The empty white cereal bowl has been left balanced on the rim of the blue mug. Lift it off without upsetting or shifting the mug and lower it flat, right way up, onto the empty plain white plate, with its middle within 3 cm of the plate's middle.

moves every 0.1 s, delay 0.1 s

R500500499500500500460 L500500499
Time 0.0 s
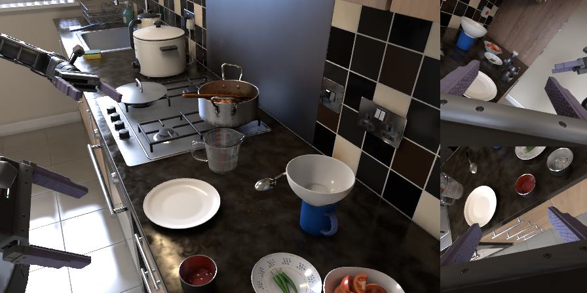C532 R446603356552573544525536410110e332547358 L421597469570507428435465433110e308553483

R507500503498497499460
R518499510494491498460
R526498514491487497500
R529498516491486496500
R529498516491486496460
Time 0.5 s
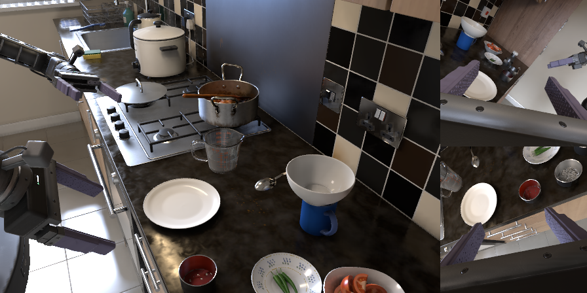C532 R454602361548576543539526412096e338542353 L421598469570507429435465433110e308554483

R529498516491486496460
R530497516491486495464
R530497516490486495500
R530498516490486496500 L500499499
R530498517491486496500
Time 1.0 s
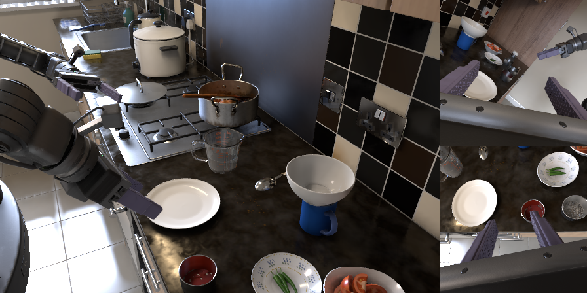C532 R470601371542581541563507423051e356533344 L421598469570507429435465433110e308553483

R529498516491486495500
R529498516490485495500
R529499516490485496500
R529499515490486496500
R529499515490486496500
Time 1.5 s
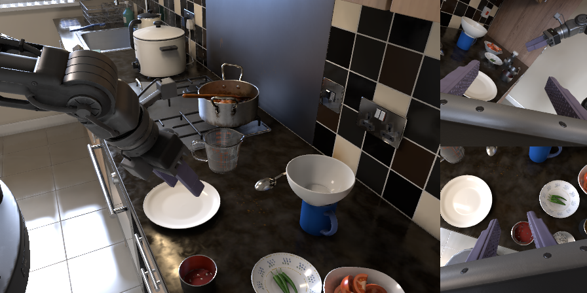C532 R486601380536586536582489444047e378529337 L421598469570507429435465433110e308553483

R529500516491486496500
R529500516491486496500
R529498515491486495500
R530498515491486495500
R530500516490486495500
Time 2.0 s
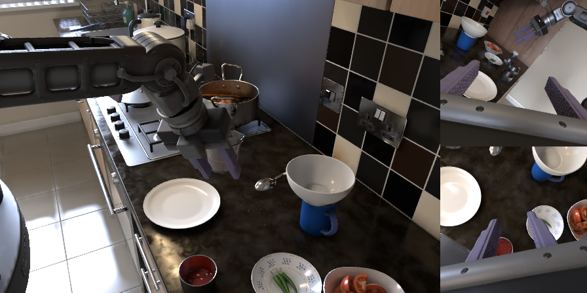C532 R502600389533589530593475472047e406537322 L421598469570507429435465433110e308553483

R530502516490486495500
R530502515490486496500
R529503515490486496500
R529505515490486495500
R529506514490486495500e524516533
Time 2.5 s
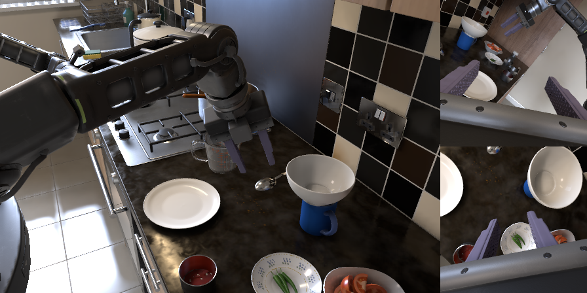C532 R519602399532592522594466503047e433552327 L421598469570507429435464433110e308553483

R528507514490486496500e519513537
R525509513490486496500e513513534
R521514509491487495500e510511528
R514511505494491496500e505507517
hold
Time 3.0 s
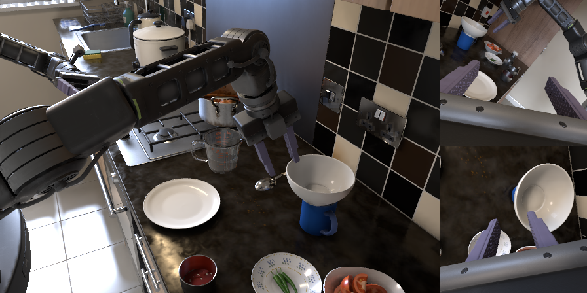C532 R533609406534593513587463534047e443561347 L421598469570507429435464433110e308553483

hold
R499499498
hold
R502505500
R505514501
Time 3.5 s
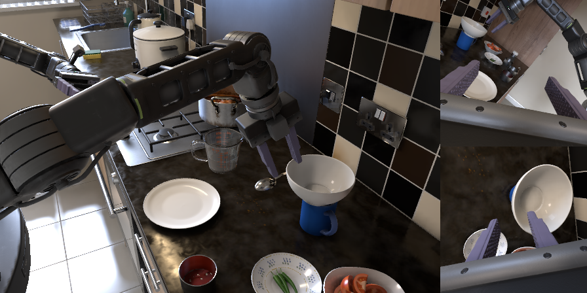C532 R534609406535593513586463534047e443560346 L421598469570507428435464433110e308553483

R508523502
R510528502
R510529502
R509526503500500500460
R507520502500500500460
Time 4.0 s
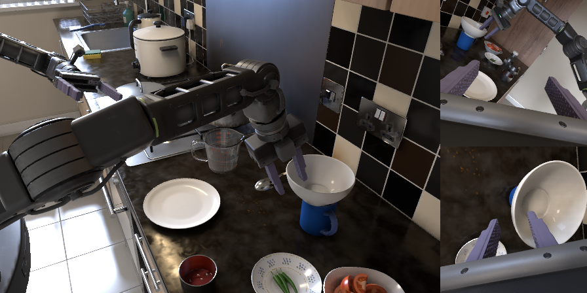C532 R539624408535593513586463534047e448567349 L421598469570507429435464433110e308553483

R505515502500500500460
R503508501
hold
R499499499501500499461
hold
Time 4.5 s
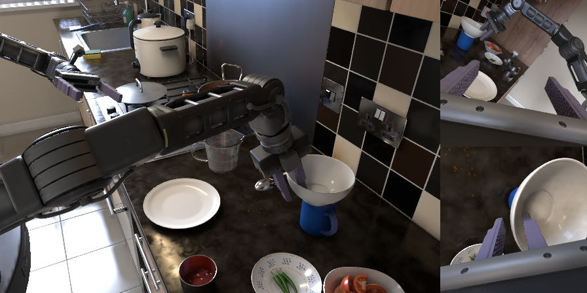C532 R541629409535593514586463534021e449569350 L421598469570507428435464433110e308553483

R499499498500500500500
hold
R499500499
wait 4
R499499498
hold
hold
R499498498
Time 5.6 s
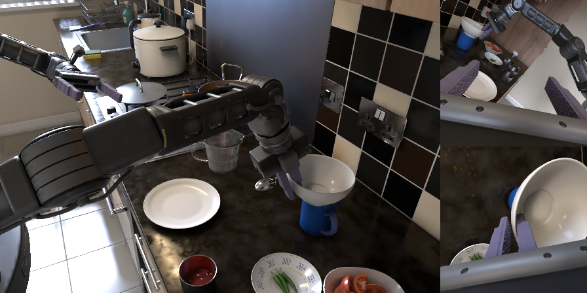C532 R541629408535593514586463534013e449569349 L421598469570507428435464433110e308553483

R498493498
R497487499
R495480499
R492477497
R489479495
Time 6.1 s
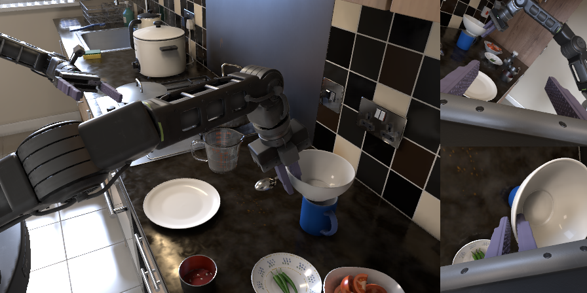C532 R539623408534593513587463534013e448567350 L421598469570507428435464433110e308553483

R488484495e494490488
R491491496
hold
hold
R500498500
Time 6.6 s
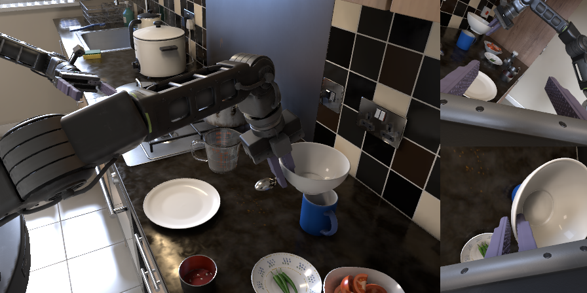C532 R535618406534593513586463534013e445563346 L421598469570507428435464433110e308553483

hold
R498498500
R489498502501500498500
R479497504
R469496506500498499500
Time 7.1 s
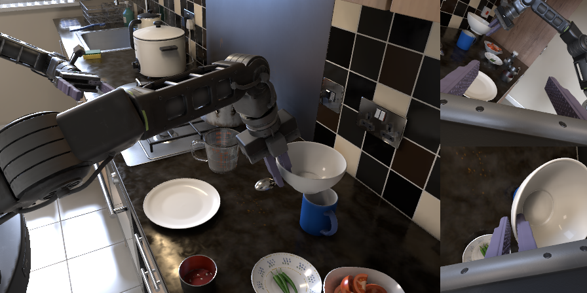C532 R533618407535593514586462534013e444562344 L421598469570507428435464433110e308553483

R462497508500497500500
R456497510501495500500
R451498510501493500500
R450498509500492500500
R449499509500491500500e479484488
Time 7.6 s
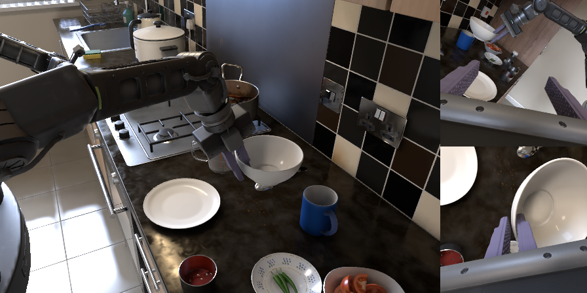C532 R507618413534592517582462543013e431548335 L421598469569507428435464433110e308553483

R449500509500490500500
R450502509500490500500
R450504509500490500500
R451507510501491500500
R453514509501492500500
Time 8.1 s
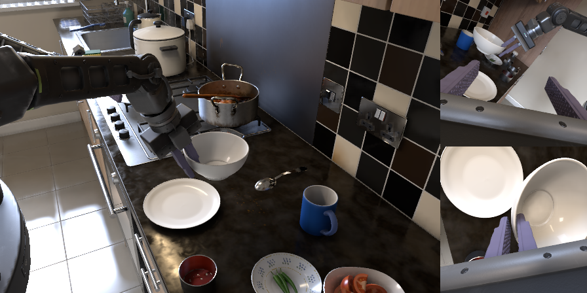C532 R482620417531592522573462556013e420541331 L421598469569507428435464433110e308553483

R457521509500493500500
R467530507500496500500
R478536504501497500500
R487536502
R493531500e517509504
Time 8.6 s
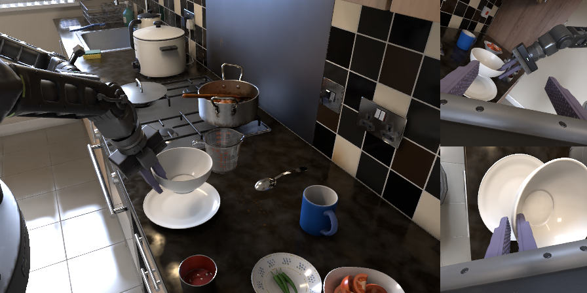C532 R464636421528593525568462563013e416539332 L421598469570507428435464433110e308553483

R497524500e516509503
R499519499e511506504
R499514499e507504504
R499511499e505503503
R499508499e504503503
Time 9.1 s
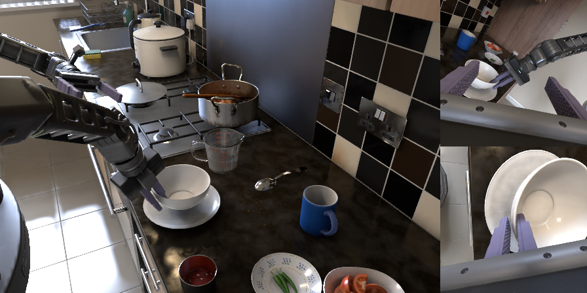C532 R463649422528593525568462563013e424543334 L421598469570507429435464433110e308553483

R499506499e503502502
Re501501502
hold
hold
R500500499500500501522
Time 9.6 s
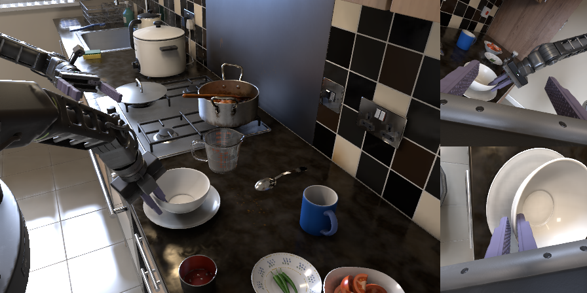C532 R463651422528592526568462563013e425544335 L421598469570507428435464433110e308553483

hold
hold
hold
hold
hold
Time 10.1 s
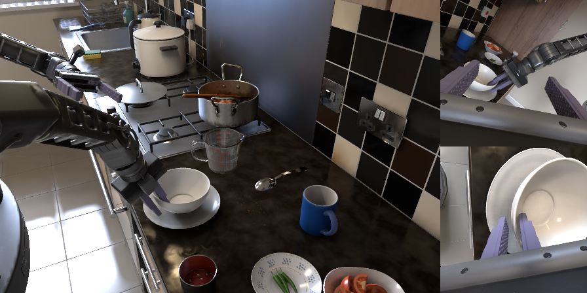C532 R463651422528593526568462563024e426544335 L421598469570507428435464433110e308553483

hold
hold
R499498498
R496490496
R493479494500500499520
R491468491
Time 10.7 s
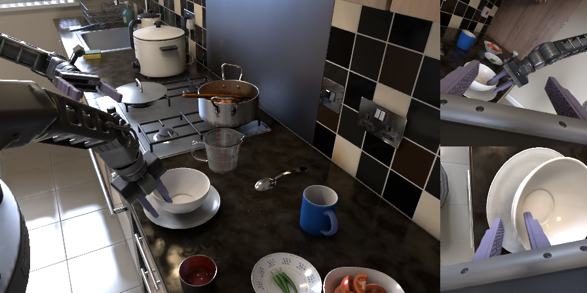C532 R463650421527593526568462563035e424543334 L421598469570507428435464433110e308553483

R489461489
R488457489
R488456489
R490462491500500501500
R493470493
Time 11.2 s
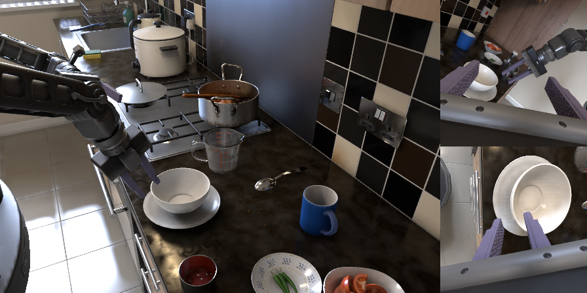C532 R457627415529592526568461563035e398532328 L421598469569507428435464433110e308553483

R496483496
hold
hold
hold
hold
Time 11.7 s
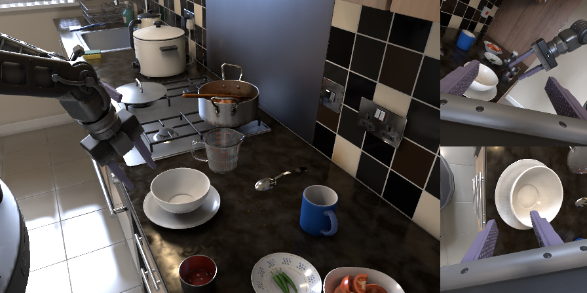C532 R455621414528593526568462563055e394531328 L421598469570507428435464433110e308553483

hold
hold
hold
hold
hold
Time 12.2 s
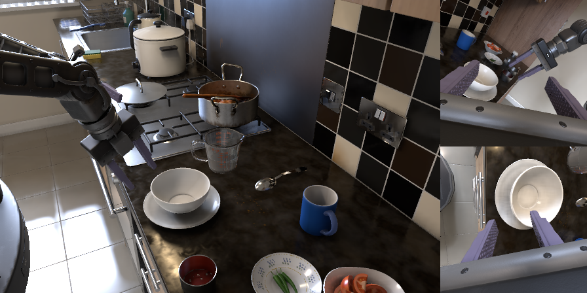C532 R455621414528593526568462563055e394532328 L421598469570507428435464433110e308553483

hold
hold
hold
hold
hold
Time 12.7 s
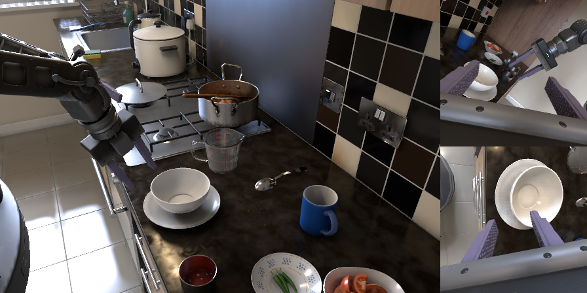C532 R455621414528593526568462563055e394532328 L421598469570507428435464433110e308553483

done
